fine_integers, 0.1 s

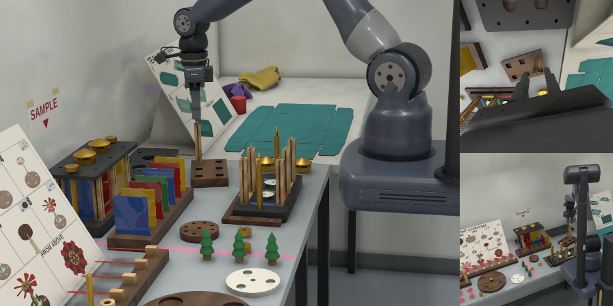R 549 -150 153, -1 1 -100, 26 -96 -1, 33. Base. Camera 36 1616 620, 23 -93 -30, -97 -23 -3
54929,-14995,15289,-31062,-4188,110,3348,0,0,0

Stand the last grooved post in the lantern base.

54909,-14973,14028,-31062,-4180,105,3348,-1,21,2
